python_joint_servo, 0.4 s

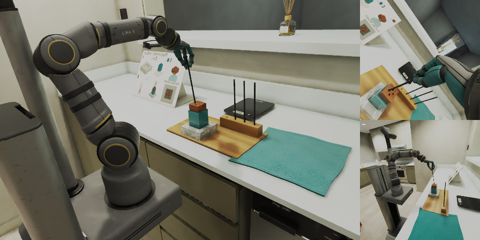R joints 39 -28 42 112 24 39 -12, 452 115 1209, 26 -3 -97, 96 14 25, 0, tips 13 34 104, 18 42 106, 3 47 106. Torso joints 570. Base. Camera -208 -547 1416, 61 67 -42, 71 -70 -9
arm.servo_j([0.679, -0.496, 0.741, 1.954, 0.428, 0.674, -0.209])
arm.gripper.move(0.000)
arm.move_thumb(0.013, 0.034, 0.104)
arm.move_index(0.018, 0.042, 0.106)
arm.move_middle(0.003, 0.047, 0.106)
torso.move(0.570)
base.move(0.000, 0.000, 0.000)

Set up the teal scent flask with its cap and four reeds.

arm.servo_j([0.629, -0.437, 0.796, 2.151, 0.394, 0.401, -0.181])
arm.move_thumb(0.013, 0.036, 0.104)
arm.move_index(0.018, 0.041, 0.105)
arm.move_middle(0.003, 0.046, 0.105)
